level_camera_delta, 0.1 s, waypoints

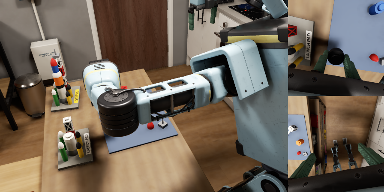R 229 424 1106, 0 100 0, 85 0 52, 110. L -180 659 799, 0 100 0, 97 0 26, 39. Base. Camera 768, -3 58 81, 100 6 0

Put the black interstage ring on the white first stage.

R500501500500500500500 L462482473498499501462 B500500500
